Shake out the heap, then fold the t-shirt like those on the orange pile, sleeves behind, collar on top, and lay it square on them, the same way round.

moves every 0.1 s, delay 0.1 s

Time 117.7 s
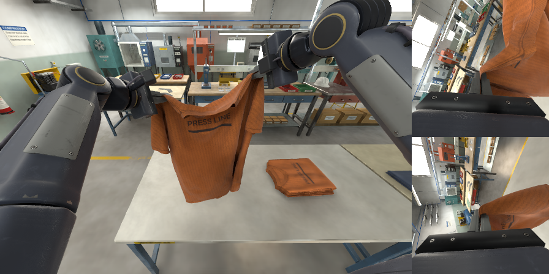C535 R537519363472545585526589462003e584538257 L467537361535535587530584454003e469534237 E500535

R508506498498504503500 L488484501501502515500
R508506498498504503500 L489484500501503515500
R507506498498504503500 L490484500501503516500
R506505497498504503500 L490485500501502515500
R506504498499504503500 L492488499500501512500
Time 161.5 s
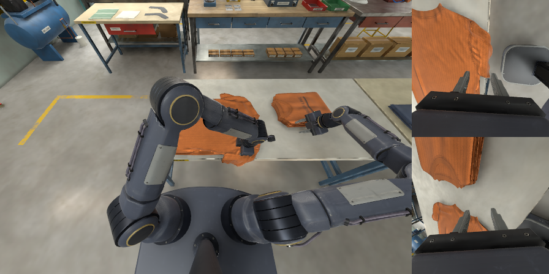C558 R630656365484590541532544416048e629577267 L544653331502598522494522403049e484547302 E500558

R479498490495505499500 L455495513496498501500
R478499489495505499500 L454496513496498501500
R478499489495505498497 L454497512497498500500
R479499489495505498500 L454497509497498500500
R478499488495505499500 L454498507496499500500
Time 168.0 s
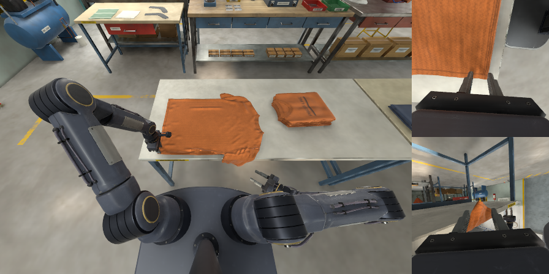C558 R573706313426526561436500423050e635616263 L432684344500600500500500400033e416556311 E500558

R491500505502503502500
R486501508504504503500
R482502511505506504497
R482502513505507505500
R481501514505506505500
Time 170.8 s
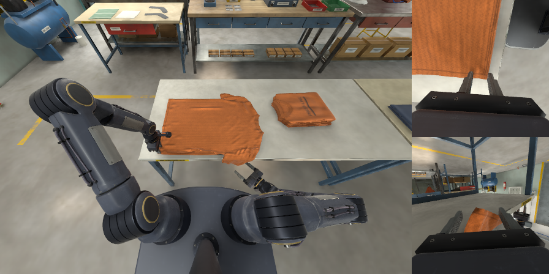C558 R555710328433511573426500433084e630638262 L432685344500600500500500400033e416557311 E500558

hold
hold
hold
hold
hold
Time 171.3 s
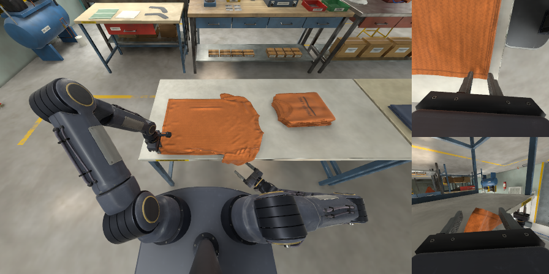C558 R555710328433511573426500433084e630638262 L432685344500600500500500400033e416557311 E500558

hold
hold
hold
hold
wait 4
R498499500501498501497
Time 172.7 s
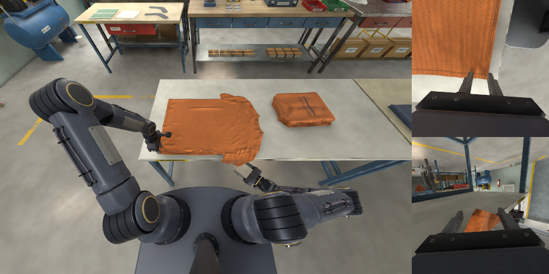C558 R553710329426506567433500426081e629638269 L432685344500600500500500400033e416557311 E500558

R494500503503493502500
R496499501502495502500
R498499500501497501500
R499499500
hold
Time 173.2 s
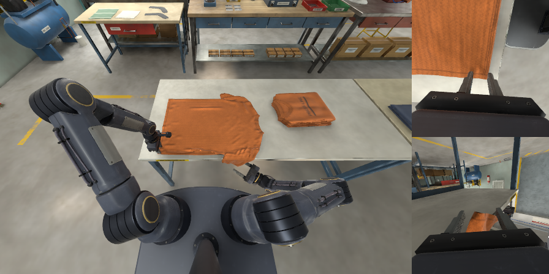C558 R550710331418500557443500418072e626639277 L432685344500600500500500400033e416557311 E500558

hold
R499499499500500500486
hold
hold
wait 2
R500500500
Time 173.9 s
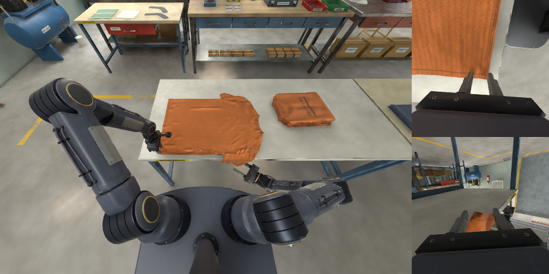C558 R550710331418500557443500418058e626639277 L432685344500600500500500400033e416557311 E500558

R500500500500500500485
hold
R500499499
hold
R500499499500500500486
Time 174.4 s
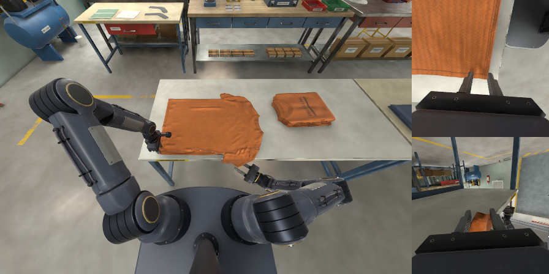C558 R550710331418500557443500418043e626639277 L432685344500600500500500400033e416557311 E500558

hold
R500499499500500500497
R499500499500500500490
R499500499500500500490
R500499499501500500495
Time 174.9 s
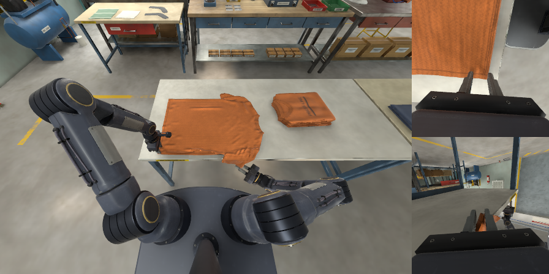C558 R550710331418500557443500418017e626639277 L432685344500600500500500400033e416557311 E500558

R500499500
R500499500500500500500
hold
hold
R499500499500500500493
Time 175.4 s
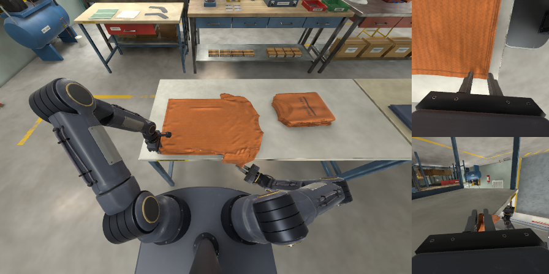C558 R550710331418500557443500418014e626639277 L432685344500600500500500400033e416557311 E500558

R499500499500500500493
R500499499500500500495
R500499499
hold
hold
hold
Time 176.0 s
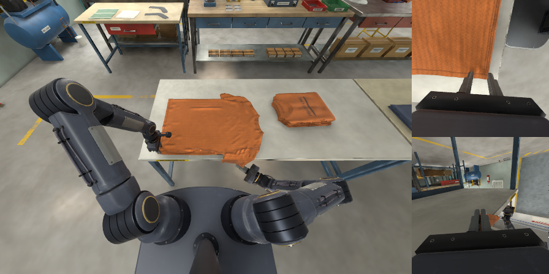C558 R550710331418500557443500418003e626639277 L432685344500600500500500400033e416557311 E500558

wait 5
L498506500
L497511500501499500500
L498508500
hold
hold
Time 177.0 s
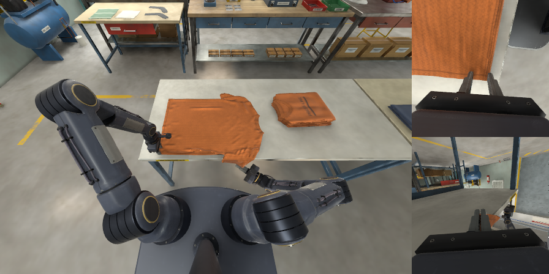C558 R550710331418500557443500418003e626639277 L432688344500600500501500400033e416559313 E500558

hold
L500500499
L500501499
L500502499
hold
L499502499
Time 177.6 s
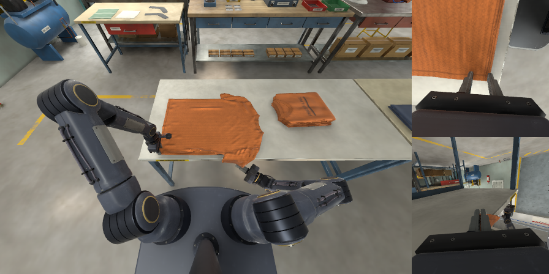C558 R550710331418500557443500418003e626639277 L432688344500600500501500400033e416559314 E500558

L499502499
L500502499
L500502499
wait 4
L500502499500500500494
L500502501
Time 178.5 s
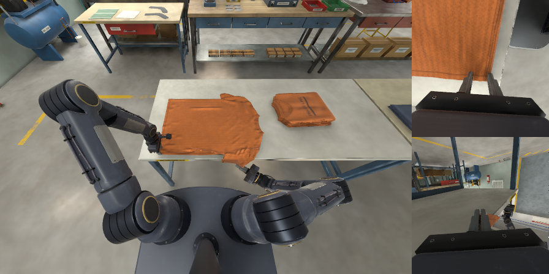C558 R550710331418500557443500418003e626639277 L432689345500600501501501400033e416560314 E500558

L500502502500500500490
L499502502
L499501501499500500494
L499502502
L500502502500500500495
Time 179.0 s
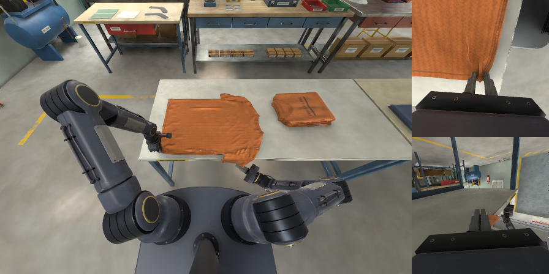C558 R550710331418500557443500418003e626639277 L432689346500600500501500400018e416560315 E500558

L500502502
L500501502500500500493
L499501503500500500493
L499502503
hold
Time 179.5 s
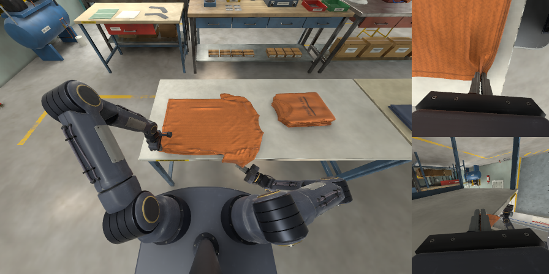C558 R550710331418500557443500418003e626639277 L432689347499600500501500400003e416561315 E500558

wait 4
L500501500
hold
hold
hold
R502497493498499500500 L499501499
R505494485495498501500e507488494
R508490477491498501500e510479492 L499500499501501499500
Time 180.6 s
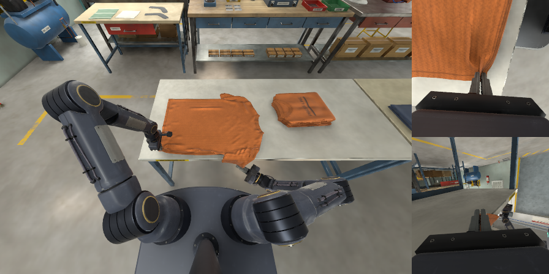C558 R551709329417501556444498418003e626638277 L432689348499600500501500400003e416561315 E500558

R509486473487497501500e511471495 L499499499
R508484478485498503500 L499498500
R505484485484499504500
R504485490483501504500 L499498500
R503485492483502504500 L499497500
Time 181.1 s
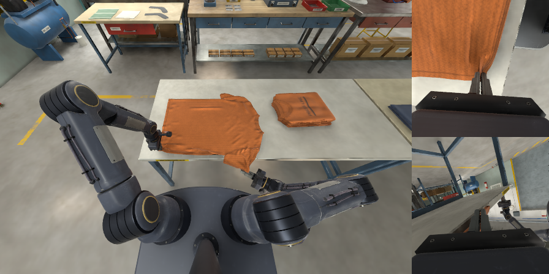C558 R555702319416511553446476419003e632624275 L432688348500600501500501400003e416560314 E500558

R502486493484502504500
R502486494483502504500 L500498499
R502486495483502504500 L500498499
R502486496484502504500e499474505 L500497500e501500500
R501485496484503504500 Le498500499
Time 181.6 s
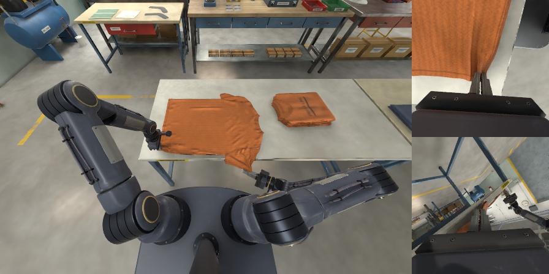C558 R556694315417523551446445436003e632609279 L431687348500600501500501400003e415560314 E500558

R501484496483503504500 L500498500500500500495
R500484497484503504500 L499497499
R500484499485505504500 L499497500
R500482501485508504500 L500497500499500500500
R501482502486510503500 L500496500498500500500
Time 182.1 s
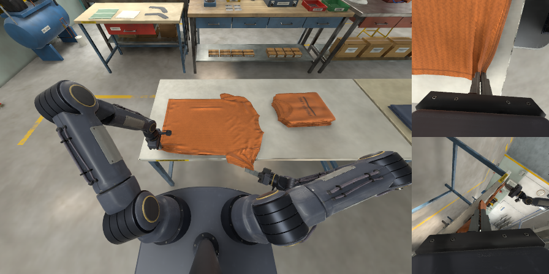C558 R557685314419532549447425461003e630594282 L431686348500600500500500400003e415559313 E500558

R500481504487510503500 L500496500498500499500
R500480506487511503500 L500496500498500499500
R500480507488511503500 L499495501
R500479508487511503500 L499495502499500500500
R500479509487511503500 L500495502498500500500
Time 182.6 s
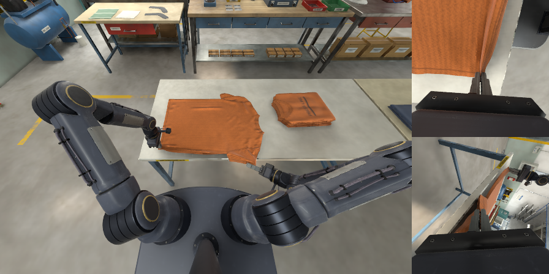C558 R557676317427540555446416489003e626578282 L432684349501600497500497400003e414559312 E500558

R499480509487511503500 L500495502
R499481510487511503500 L499495502498500500500
R499482510487512503500 L499495502
R499483511487511503500 L500496502498500500500
R500484512487511504500 L500496503
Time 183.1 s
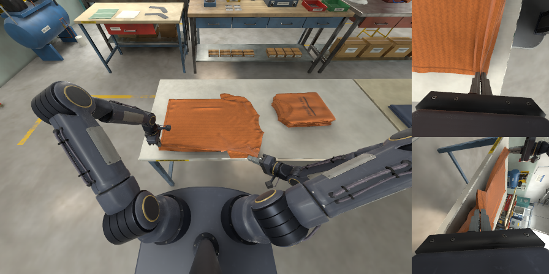C558 R557665324437552558453415526003e617561281 L431681351501600493500493400003e413559312 E500558

R500485514489512505500 L500496504498500500500
R499486515490513505500 L500496504497500500500
R499486519491513506500 L500496504497500500500
R499486524492514506500 L500496505497500500500
R499486528493514506500 L500496507497500500500
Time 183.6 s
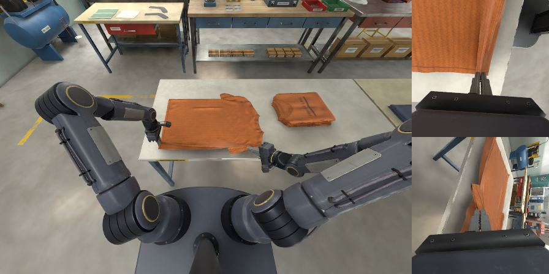C558 R557657333446559560471420552003e607549280 L432679353501599489500489401003e413560313 E500558

R500486530493514507500 L500496507497500500500
R500487532492515507500 L500496508497500500500
R499489532493514507500 L500497508497500500500
R499491533493514507500 L500498508497500500500
R500494532492514507500 L500498507498500500500
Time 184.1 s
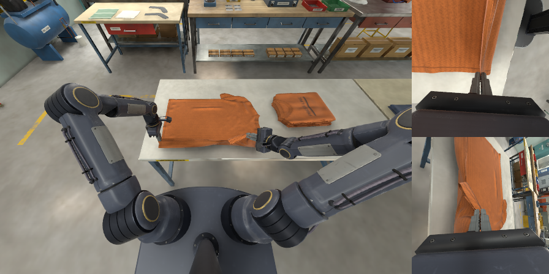C558 R556651351455561565498426568003e602545282 L432678358501598483500483402003e414563316 E500558

R500496530492514507500 L500498507497500500500
R500498527492513507500 L500499507497500500500
R500500526491512508500 L500499507497500500500
R501503526491512508500 L500500506497501500500
R501506525490512509500 L500500506497501500500
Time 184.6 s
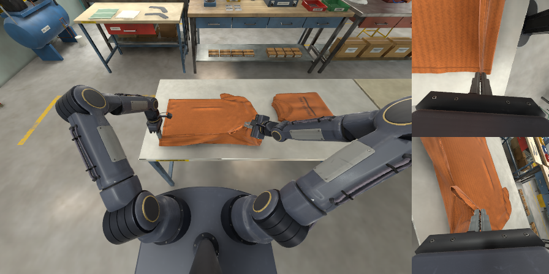C558 R556650368462567564526441576003e601547288 L432677362501597477500477403003e416567319 E500558

R499508525490511509500 L500501506497500500500
R500510525491511509500 L500501506
R500511524491511509500 L500501506498500500500
R500512524490511509500 L500501506497500500500
R500513524490511509500 L500502506497500500500
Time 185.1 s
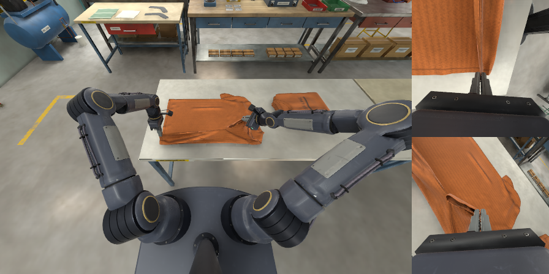C558 R556656382463572559551463577003e607559296 L432678366501596472500472404003e417572322 E500558

R500514523491512509500 L500503505497500500500
R499514522491512509500 L499502505497500500500
R499514520490511508500 L499502505497500500500
R499515519490511507500 L500503505497500500500
R499516519489511506500e493521519 L500504504497500501500
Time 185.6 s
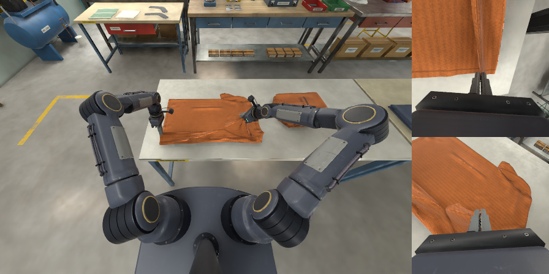C558 R556664394463577552571487569003e608572306 L431680370501594467500467406003e419578326 E500558

R500518518488512506500 L500505504497500501500
R500520516488512505500 L500505505497500500500
R500522516488512505500 L500507504497500500500
R500524516488511505500 L500508504497500500500
R500524514489511505500 L500507504497500500500
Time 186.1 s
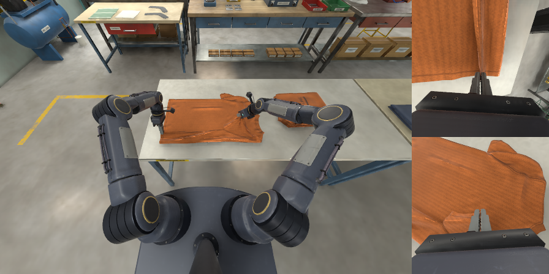C558 R555676405465584542585510552003e602584317 L432683372500592461500461408003e422586329 E500558

R499520510491509504500 L500506503498500500500
R499513507494507503500 L499504501499500500500
R500506503 L499502500
R500501500499501500500
L500499499
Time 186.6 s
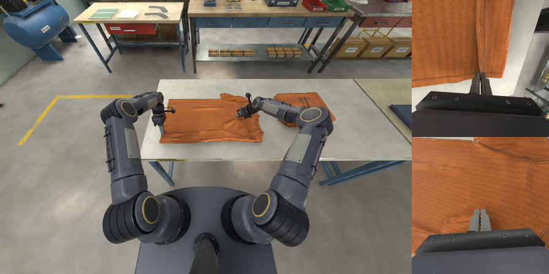C558 R555684409464586535590521539003e596593323 L432686374500591458500458409003e424591331 E500558

R500499499
hold
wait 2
R500499500 L500499501
R500499501 L500499503
R500500503 L500499506
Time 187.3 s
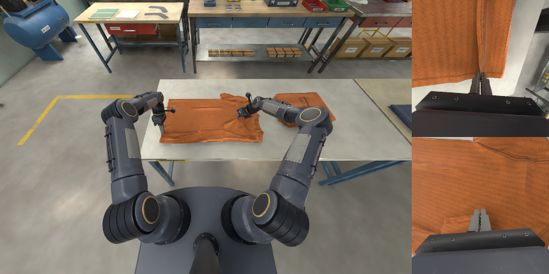C558 R555684409465587535590521539003e596593324 L431686375500591458500458409003e424592332 E500558

R501500503 L501499508
R501500503 L501499509
R501499503 L500499509
R500499503 L500500506
R501499502 L500499504
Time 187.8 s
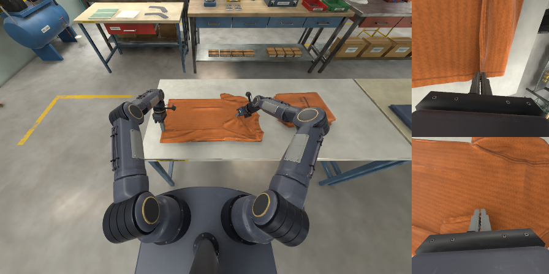C558 R556684412465587535590521539003e595595324 L432686380501591458500458409003e427597333 E500558

hold
R500499499
L500499499
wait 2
R500499501 L500499503
R500499503 L500499506
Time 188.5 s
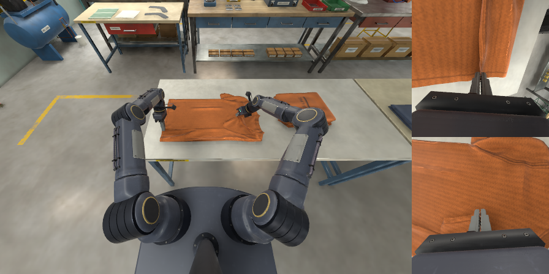C558 R556684412465587535590521539003e595595325 L432686381500591458500458409003e428599334 E500558

R500500504 L500499507
R500500503 L500499506
L500499503
R500498500
hold
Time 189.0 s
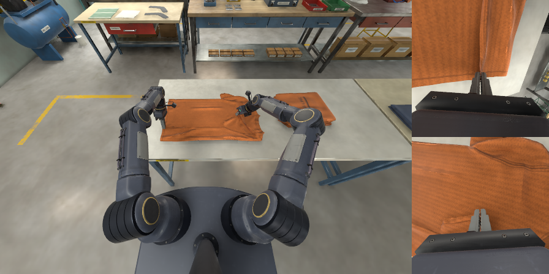C558 R556685414465587535590521539003e594597326 L432685385500591458500458409003e432604335 E500558

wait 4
L500499497
hold
L500499498
hold
hold
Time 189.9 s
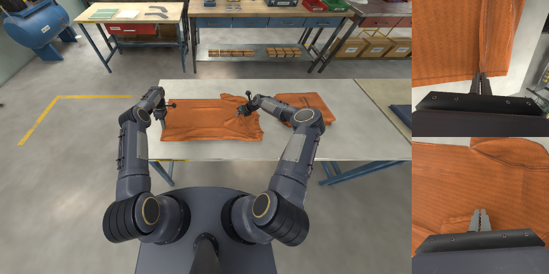C558 R556685414465587535590521539003e594597326 L432685384500591459500459409003e432604335 E500558

R500499499500500500517 L500499498500500500518
hold
hold
hold
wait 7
R501493500500500500506 L500493501500500500504
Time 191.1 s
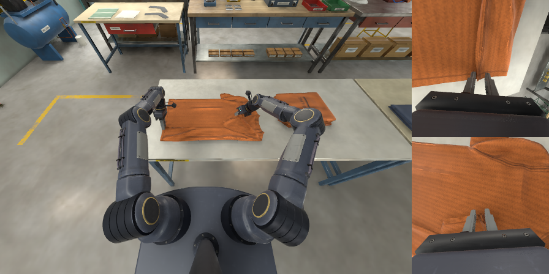C558 R556685414465587535590521539020e594597326 L432685384500591458500458409021e432604335 E500558

R502485501500500500515 L500487504500500500510
R503479501501498499500e501492498 L500481506501500500500
R503476500501495497516e501492498 L500478505502500500500
R503477499501492495500 L500478503504500500500
R501480499501489493500 L500481501507500500500
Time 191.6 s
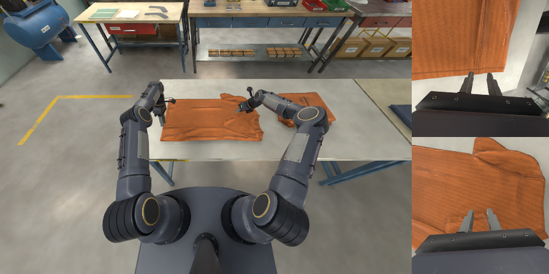C558 R557677415465587534589519542036e594593324 L432678387500591460500460409031e433602335 E500558

R500481498501487491500 L500483499508500500500
R499482498501487491500 L500483499507500500500
R500483498502487491500 L500484500507500500500
R500484498502487491504 L500485499507500500500
R499486496501487492500 L499486498507500500500
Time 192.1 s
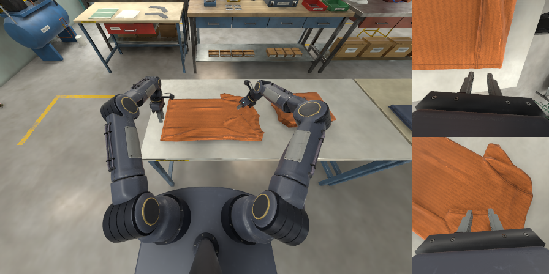C558 R558667415472591529578504562036e591586325 L432669388500596472500472404031e427585331 E500558

R498486497501487491505 L500487499507500500500
R498487497501488491500 L500488498507500500500
R497489496502488491500 L500489497507500500500
R496490495502487492500 L499490496507500500500
R496491495501487492503 L500492495507500500500
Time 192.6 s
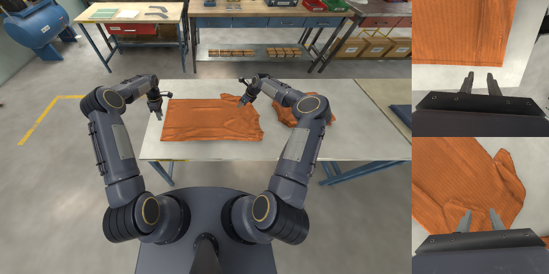C558 R557660414480594526562492578041e587581325 L432663388500599484500484401031e423572324 E500558

R494494494501487491500 L500494494507500500500
R494496494501488492500e494497501 L499495493507500500500
R494496495501490493500e496499501 L499497493506500500500
R496498496501493495500 L500498494504500499500
R497499497
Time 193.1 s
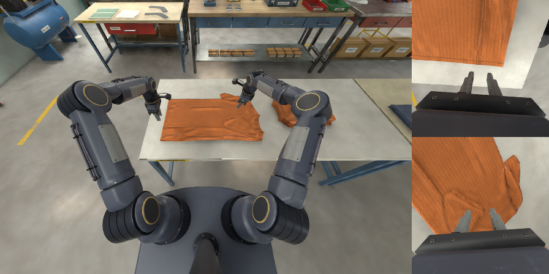C558 R554657411489596524540482590044e584577325 L432659385500600497500497400031e420563318 E500558

hold
R500499499500500500500
hold
hold
B506499500
B518498500
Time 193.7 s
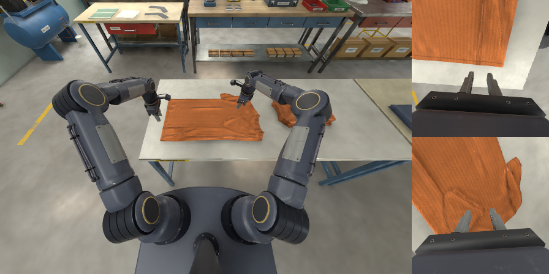C558 R553657411491597524535480592044e584577325 L432659384501600499500499400031e419562317 E500558

B530497501
B540497501
B548496501
B554495501
B555494501
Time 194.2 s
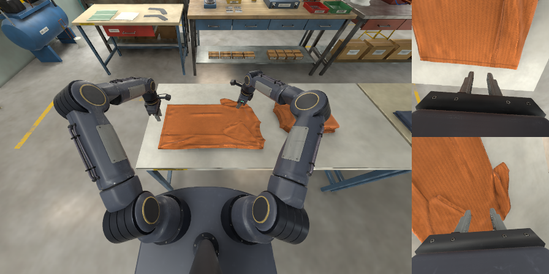C558 R553657411491597524535480592044e584577329 L432660385501600499500499400031e419563321 E500558

B555494501
B553495501
B547495501
B538496500
B528497500
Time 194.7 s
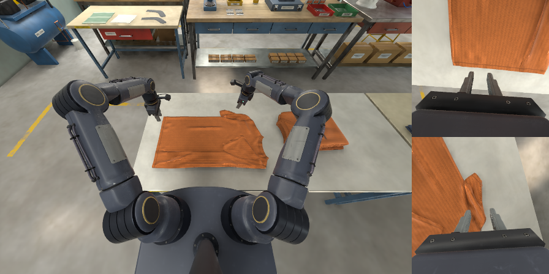C558 R553657410491597524535480592044e584577324 L432660384501600499500499400031e419562316 E500558

R500498497 B517499500
hold
hold
hold
hold
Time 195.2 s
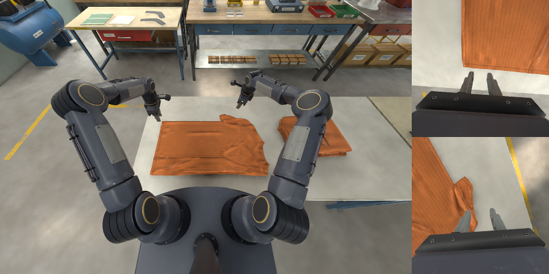C558 R553656410491596525535480592044e584576325 L432659384501600499500499400031e419562317 E500558

hold
hold
hold
R499500499500496499500 L500499499
R498501499500492498500 L499500501
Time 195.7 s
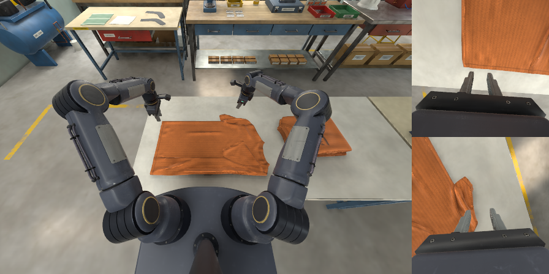C558 R553657411491597524535480592044e584577325 L432659384501600499500499400031e419562317 E500558

R496501499501488496500 L499501502
R495500499502485495500 L499501501
R494501499501483495500 L499501501
R495501499501483495500 L499501502
R495502500501483495500 L499501503
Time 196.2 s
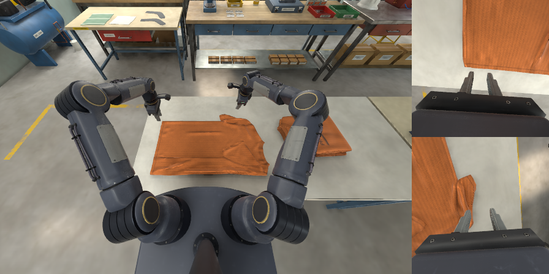C558 R551658411492597524510477597044e582578326 L431660386501600499500499400031e419563318 E500558

R495502499501483495500 L498500502
R495502499501483495500 L498500502
R495502499501483495500 L499501502
R495501499501483495500e498508504 L499501502
R495501499501483495500 L499501502
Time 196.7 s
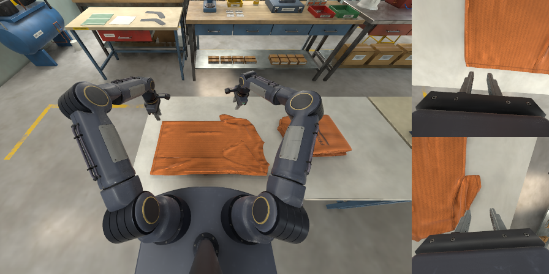C558 R548659411494597523476476594044e581579328 L430661387501600499500499400031e419565319 E500558

R496502499501483495500 L499501502
R495502499501483495500 L499501502
R495501499501483495500 L499500502
R495501499501484495500 L499500502
R495501499501483495500 L499501502
